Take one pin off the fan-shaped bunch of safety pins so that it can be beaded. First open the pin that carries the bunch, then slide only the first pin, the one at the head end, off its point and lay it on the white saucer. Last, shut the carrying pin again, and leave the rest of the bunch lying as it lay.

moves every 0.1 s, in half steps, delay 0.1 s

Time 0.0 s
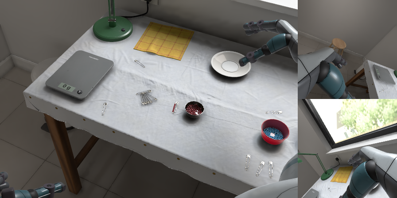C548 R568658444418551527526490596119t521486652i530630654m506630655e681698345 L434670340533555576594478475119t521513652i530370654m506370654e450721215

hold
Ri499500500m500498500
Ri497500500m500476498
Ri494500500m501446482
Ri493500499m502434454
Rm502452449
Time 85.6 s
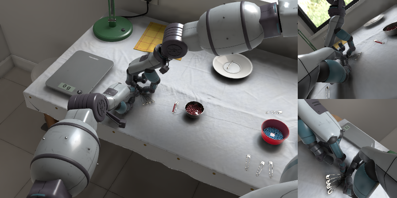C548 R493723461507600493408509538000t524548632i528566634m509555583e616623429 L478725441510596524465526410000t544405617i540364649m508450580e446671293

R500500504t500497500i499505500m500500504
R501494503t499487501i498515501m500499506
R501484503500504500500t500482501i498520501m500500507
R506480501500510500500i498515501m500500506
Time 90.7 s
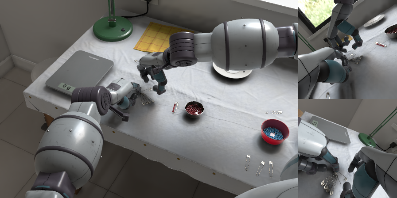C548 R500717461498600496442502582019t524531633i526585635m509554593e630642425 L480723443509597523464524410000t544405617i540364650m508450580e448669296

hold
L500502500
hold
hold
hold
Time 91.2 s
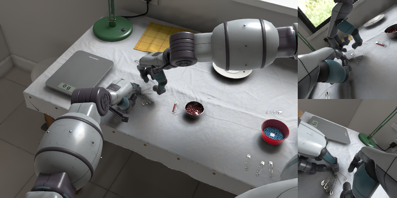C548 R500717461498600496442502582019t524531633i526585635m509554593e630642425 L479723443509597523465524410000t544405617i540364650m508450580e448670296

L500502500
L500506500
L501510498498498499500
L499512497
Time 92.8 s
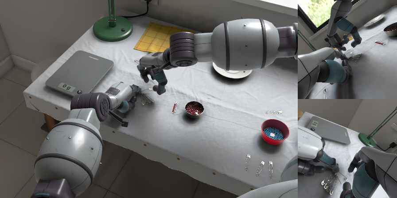C548 R501717460498600496442502582019t524531633i526585635m509554593e630642425 L479725442510596525466527410000t544405617i540360648m508450580e448673294

Li499513505
R497504501500498500500t500502500i500497500 L500516500
R491510499501496498500t500501500i500499500 Li499513505
R485514498502494497500t500503499i500497499m500500498 L500518500i499514505
R483516497503494495500t500501500i500498500m499500500
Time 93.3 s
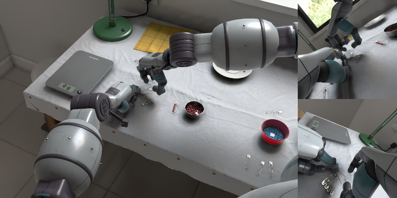C548 R500717460498600497441502581017t524532633i526584635m509554593e629640425 L479725443510596525466527410000t544405617i540361649m508450580e447673294

R485518498502494497500i500499500 Li500514504
R491522499t500503500i501496499m500500498
R496522500t500501500i500499500m501500500 Li500514504
R499514502t500501500i500498500
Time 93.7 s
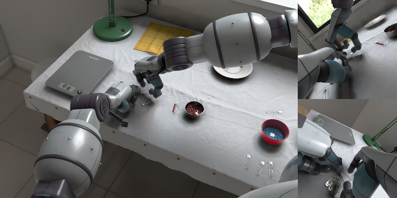C548 R497721459501600498438502579014t525533633i526582635m508554592e622628428 L479725443511596526466528410000t544405617i540363649m508450580e448673294

Ri500502500 Li500514505
R499502502i500501500
R499502502m499500500
Li500515505
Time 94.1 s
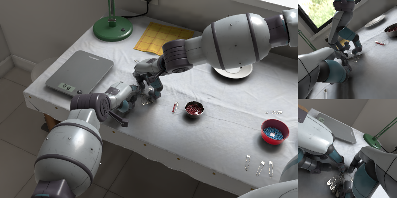C548 R497722459501600498438502579013t525534633i526581635m509554593e621627428 L479725443511596526466528410000t544405617i540363649m508450580e447673294

R499506502 L498520499
R499508502
Li499515504
hold
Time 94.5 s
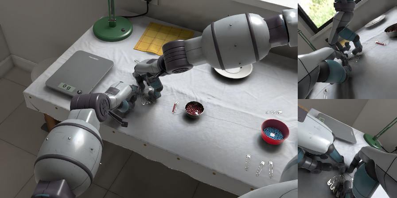C548 R497723459501600498438502579012t524535633i526581635m508554593e621627428 L479725443511596526466528410000t544405617i540363649m508450580e447673294

Li499516504
hold
Rt499499501
hold
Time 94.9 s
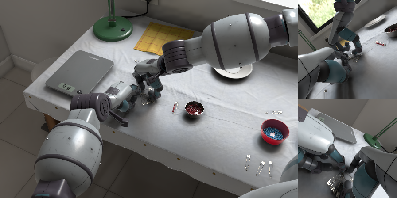C548 R497723459501600498438502579012t524535632i526581635m508554593e621627428 L479725443511596526466528410000t544405617i540364649m508450580e448673294

Rt499499502 Li499515505
hold
Rt500499502
hold
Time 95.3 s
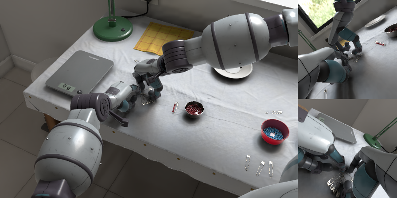C548 R497723459501600498438502579012t524535633i526581635m508554593e621627428 L479725443511596526466528410000t544405617i540364649m508450580e448673294

Rt500496501i499503500
R499504502t500495501
R499502502t501495501
R500502500t501496501
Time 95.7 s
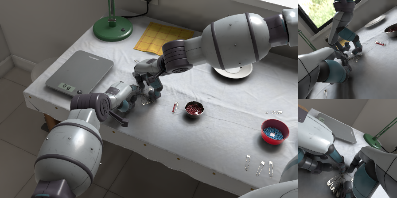C548 R497723459501600498438502579015t524534633i526584635m508554593e621627428 L479725443511596526466528410000t544405617i540364650m508450580e448673294

R498502499t500500499 Li500515505
R498504499t500501499
R499506502
R499506502t500501500 L498520499i499515504
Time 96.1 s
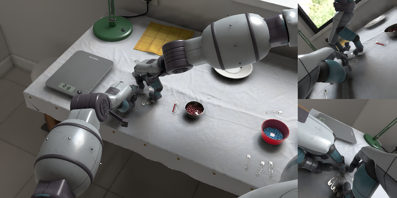C548 R497723459501600498438502579018t524531633i525584635m508554593e621627428 L479725443511596526466528410000t544405617i540364650m508450580e447673294

hold
hold
L499520497i499514504
hold
hold
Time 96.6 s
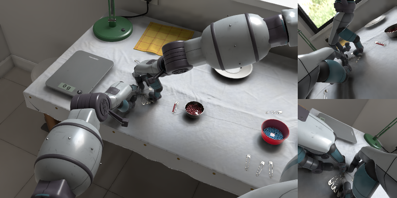C548 R497723459501600498438502579017t524532633i525584635m508554593e621627428 L479725443511596526466528410000t544405617i540365650m508450580e447673294

Li499513504
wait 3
R499506502
R499508502
Li500513504
hold
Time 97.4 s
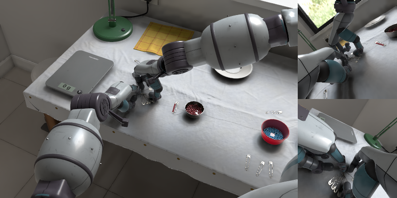C548 R497723459501600498438502579017t524532633i526584635m508554593e620626428 L479725443511596526466528410000t544405617i540364650m508450580e447673294

Ri500500501
R500506500 Li500512504
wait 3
Rt500502500i500498501
R499506502t500506500i501495501
R498506503499498497500t500509500i501491501
R499506506498496496500t500508500i501495500
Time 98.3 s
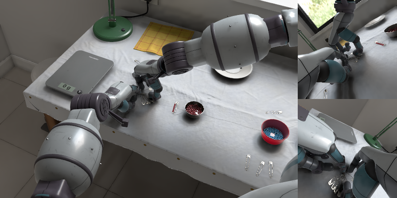C548 R497723459500600499438501579014t524534634i526582635m508554593e620627428 L479725443511596526466528410000t544405617i540364650m508450580e447673294

R499506506496496495500t500501500i500495500 Li499514504
R499506506496496495500t500495499i500499499
R498506508496496495500t500496499i500498499m500500497
R498506508495494497500t500499498m501499496
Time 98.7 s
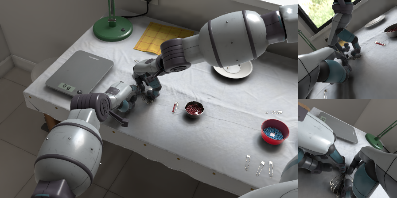C548 R497723460503600497436505577006t524539633i527576635m508554593e618623429 L479725443511596526466528410000t544405617i540364650m508450580e447673294

R498504508495496497500t500504499i500497500m501500496
R497504505i500497500m500500496
R498506503498500496500i500497500m500500496
Rt500504499i500496499m500500496 Li500512503
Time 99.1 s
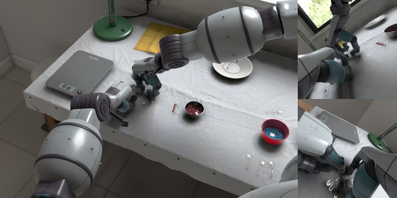C548 R496723460505600494435508575004t524539632i527573634m509554588e615621429 L479725443511596526466528410000t544405617i540364650m508450580e447673294

Rt500505499i500495499m500500496
Ri501495499m500500496 L498520499
Rt501504499m500500496 Li500513504
Rt501504499i501495499m500501497 Li499514504
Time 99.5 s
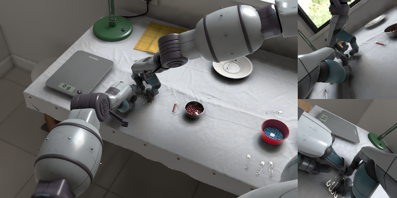C548 R496723461506600494435509575000t524542632i527571634m509554582e614619429 L479725443511596526466528410000t544405617i540364649m508450580e447673294

Rt500504499
Rt500502500i500499501m500501499
Rm500501500 Li499514505
Rm500500502
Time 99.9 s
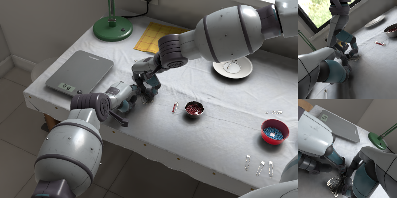C548 R496724460506600493435509575000t525545632i528566633m509555579e614620429 L479725443511596526466528410000t544405617i540365649m508450580e447673294

R498504503499500502500i499502501 Li499513505
R497506505i499503501m500499502 Li499512504
R496506507501498503500t499500500m500500503
R496506507i499503502m500500503
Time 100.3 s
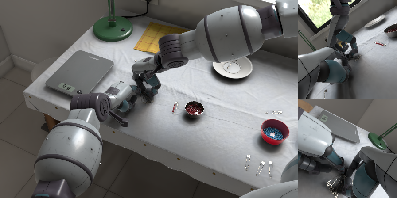C548 R496724460506600493434509575000t525544632i528567633m509555581e615620429 L479725443511596526466528410000t544405617i540365650m508450580e447673294

Rt500502500i500501501m500500503 Li499512504
Rt500504499i500499500m500500499
R500504504m500500497
Rm500500496
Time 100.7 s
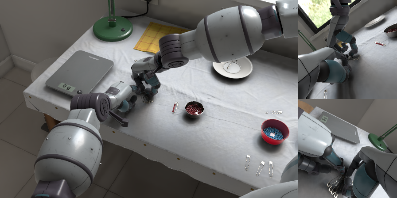C548 R496724461505600494434508574000t525544632i528568634m509555584e615620429 L479725443511596526466528410000t544405617i540364650m508450580e447673294

R498504503t500501500i500498501m500501497 Li499512503
Ri500499501m500500499
Rm500500502 Li499511503
Rt500499500i500502501m500499503
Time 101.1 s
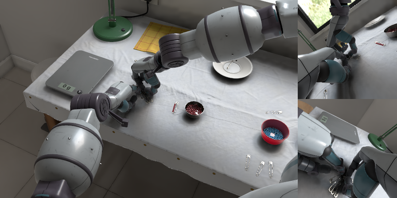C548 R496723461505600494434508574000t524545633i528566634m509555580e615620429 L479725443511596526466528410000t544405617i540365650m508450580e447673294

R499502502t500494502i499509502m500499506
R500502500503500499500t500489501i498516501m500500508
R501502498503498499500t500488502i498516501m500500508
R501502498502496501500t499490501i498511500m500500506
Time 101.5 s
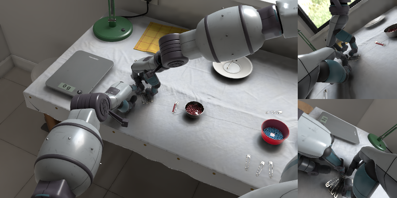C548 R496723461505600495434507575004t524540634i527574635m509554587e615620429 L479725443511596526466528410000t544405617i540364649m508450580e447673294

R501502498501494503500t500496499i499507500
R504502498502494504500i499504500 Li499510504
R504502498504496505500t500501499i500501500
R503504499506498506500i500498501
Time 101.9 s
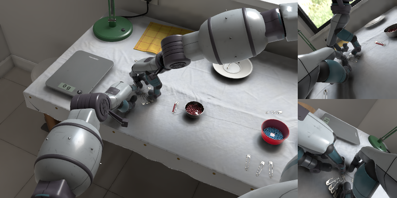C548 R496723460503600496431505572018t524532633i525586635m509554592e619624429 L479725443511596526466528410000t544405617i540364649m508450580e447673294

R500504500506498506500i500498500
R500504500504500505500
hold
hold
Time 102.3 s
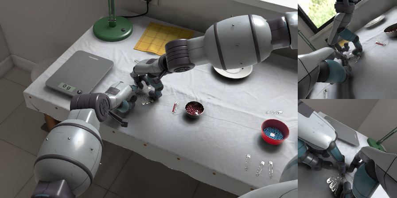C548 R496723460499600500430499572017t524532633i525585635m509554593e623630427 L479725443511596526466528410000t544405617i540364650m508450580e447673294

Li498511503
hold
R499504502
R498508503498506496500
R498508503
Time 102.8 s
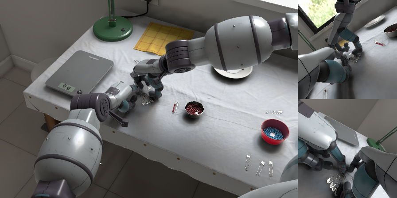C548 R496723460499600500431499572017t524532633i525584635m509554593e624630427 L480725443511596526466528410000t544405617i540364649m508450580e447673294

hold
Ri500500501
R501506503 Li499511504
hold
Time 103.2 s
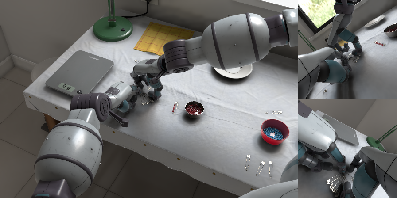C548 R496723460500600500432500574016t524532633i526584634m509554593e621627428 L480725443511596526466528410000t544405617i539364649m508450580e447673294

Li500511504
hold
Ri499501502
hold
R502506501498502499500t500503500i500498501
R503508499498506499500t500505500i500495500
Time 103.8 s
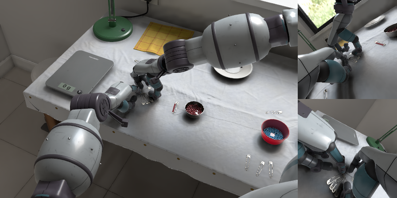C548 R496723460500600500432500573016t524532633i526583635m509554593e621627428 L479725442511596526466528410000t544405617i540364650m508450580e447673294

R503508499498508499500i501495500
R503508499498508499500t500503500i500496500
R504506498498510499500
R504506498498510499500t500501500i500500501
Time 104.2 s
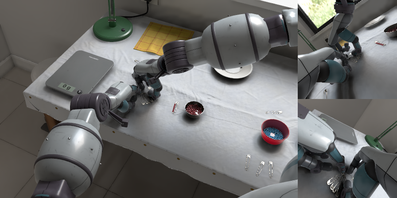C548 R497723460500600499436501577009t524537633i526579635m509554593e621627428 L479725442511596526466528410000t544405617i540364650m508450580e447673294

Rt500497500i500499500
R502508501501504498500t500500499i500497499m500500499 Li498512504
Rm500500497
Rm500500496
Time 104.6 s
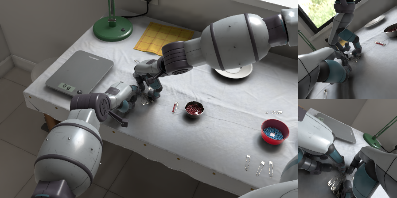C548 R497723459500600499440501580010t524536633i526579635m509554592e620626428 L479725442511596526466528410000t544405617i540364650m508450580e447673294

hold
Ri500497499m500500497
R502506501t500502499i500496499
Rm500500498
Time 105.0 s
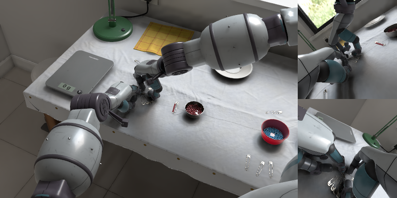C548 R497724459501600499440501580008t524538632i526578634m509554588e620626428 L480725443511596526466528410000t544405617i540364650m508450580e447673294

R502506501498502499500
R502506501498504499500i500497500
R499504502498506499500t500502500i500497499
R499506502497506498500i500496499m500500499 Li499512503
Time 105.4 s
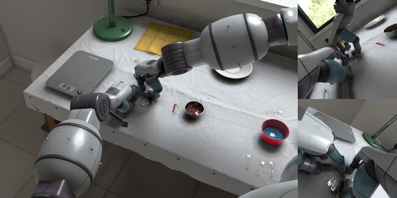C548 R497724459501600499441501581005t524539632i527576634m509554586e619625429 L480725443511596526466528410000t544405617i540364650m508450580e447673294

R499506502495506497500t501503500i501495499m500500498
R499506502493506496500t501503499
R499506502491508495500t501504499i501495499m500501498
R499506502491506495500t500504499i501495499m500501498
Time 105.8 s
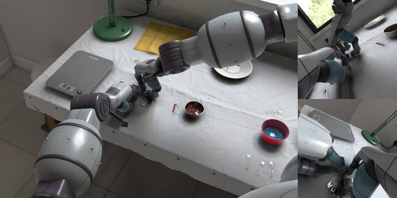C548 R497724459502600496445505584002t525542632i527573634m509554585e616622429 L480725443511596526466528410000t544405617i540365649m508450580e448673294

R499506502493504496500t500505499i501494499 Li498512504
R502506501495500497500t500505499i501494498m500500498
Rt500505498i501493497m500500498
Rt500504499i501495499m500500498
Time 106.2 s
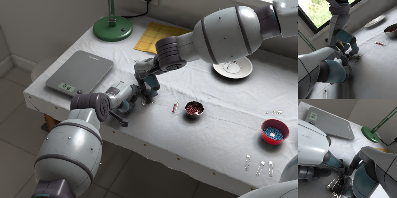C548 R497723460505599491448510585000t525545632i528570634m509555583e613619429 L480725443511596526466528410000t544405617i540365649m508450580e447673294

Rt500501501i500500502 Li499511504
R498504503
Rm500500501
R499504502506500501500t500499500i499504502m500499504
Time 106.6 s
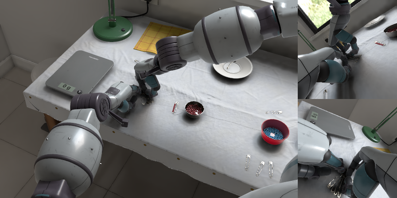C548 R497724459505599491448511585000t525546632i528566633m509555581e613619429 L480725442511596526466528410000t544405617i540364650m508450580e447673294

R499504502511498504500t499496500i498508502m500499508
R501504503512498507500t499495501i498510502m500499510
R500504504510498506500t499495501i498508502m500501508 Li498511504
R498504503510498506500i499506502m500500503
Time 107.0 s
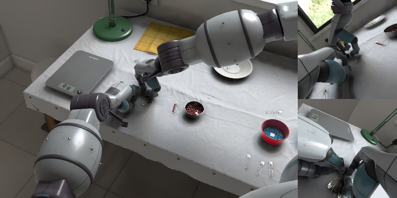C548 R497723459502600497447504585000t524543633i527572634m509554588e616622429 L479725442511596526466528410000t544405617i540364650m508450580e447673294

R496502502509498505500t500498500i500502500m500500502
Rt500499500
R498504503
Ri500499500
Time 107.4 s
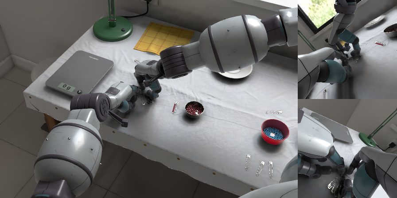C548 R497723460499600503446497584006t524539633i526577635m509554593e619625429 L480725442511596526466528410000t544405617i540364650m508450580e447673294

hold
hold
Rt500501500
Li499511503
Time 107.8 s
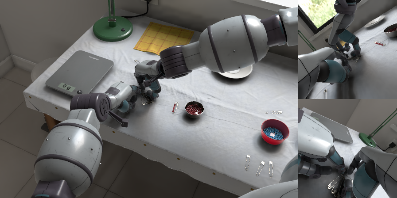C548 R497723460499600503446497584006t524539633i527576635m509554593e618625429 L480725442511596526466528410000t544405617i540364650m508450580e447673294

R500504504
R500506504t500501500
hold
Rt500502500
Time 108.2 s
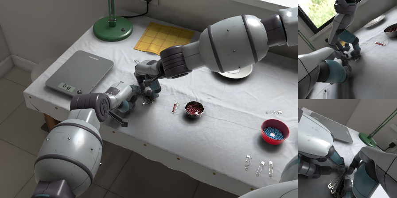C548 R497723460499600503446497584005t524539633i527576635m509554593e618625429 L480725443511596526466528410000t544405617i540364649m508450580e447673294

hold
hold
hold
hold
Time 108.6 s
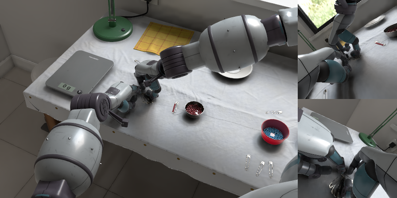C548 R497723460499600503446497584004t524540633i527576635m509554593e618625429 L480725442511596526466528410000t544405617i540364649m508450580e448673294

hold
R498506503
hold
R498508503 Li499510504
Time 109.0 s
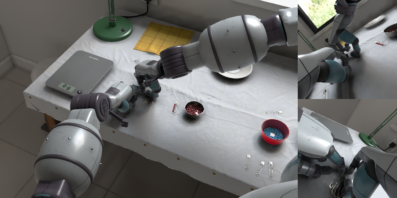C548 R497724460499600503446497584004t524540633i527576635m509554593e618625429 L480725442511596526466528410000t544405617i540364649m508450580e448673294

hold
R498506503
hold
Ri500501501
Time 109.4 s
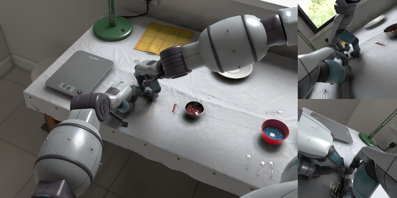C548 R496724460499600503446497584004t524541633i527576635m509554593e618625429 L479725442511596526466528410000t544405617i540363650m508450580e447673294

hold
hold
Rt500499500i500498500
R498506503498498499500i500495500
hold
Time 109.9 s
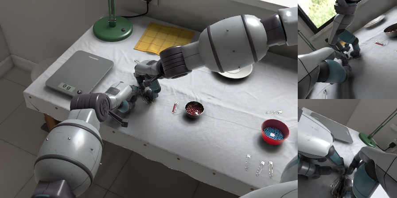C548 R496724460498600503446497584004t524540633i527576635m509554593e618625429 L479725442511596526466528410000t544405617i540363650m508450580e447673294

R497506501500498500500i501496500 Li498511503
R497506501500496500500i501496500
Ri500496500
R499504502i500501500
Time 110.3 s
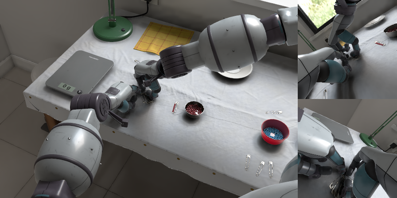C548 R496724460499600502444497583002t524539633i528570635m509554593e618624429 L480725442511596526466528410000t544405617i540364650m508450580e447673294

Rt500504499i500499499m500500499
Rt500505499i500498499m500500497 Li499510503
Rm500499496
Ri500497499m500499496
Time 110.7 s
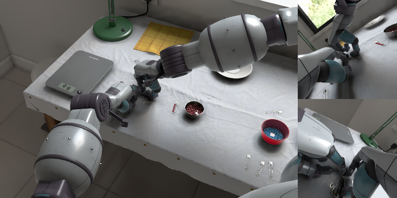C548 R496724460499600502444497583000t524541633i527570635m509554592e618625429 L480725442511596526466528410000t544405617i540364649m508450580e447673294

Ri501496499m500500496
Li499511504
Rt500502500m500501497
Rt500503500i501496498
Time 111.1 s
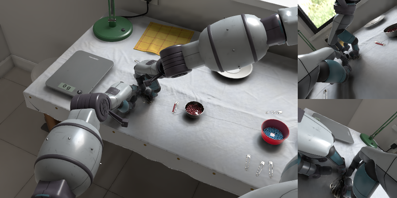C548 R496723460499600502444497583000t524543632i528569635m509554587e618624429 L480725442511596526466528410000t544405617i540364649m508450580e448673294

Rt500503499i501495497m500501497
hold
Rt500504499i501494497m500500497
Ri501494497m500500497
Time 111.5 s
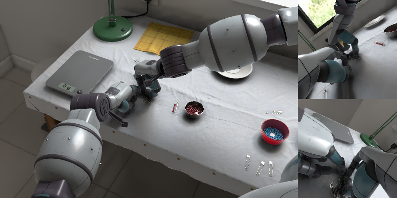C548 R496724460499600502444497583000t524544632i528568635m509555584e618625429 L479725442511596526466528410000t544405617i540364650m508450580e447673294

hold
Rm500501497
Rt500501500i500497499m500501499
Rm500500502 Li499510504
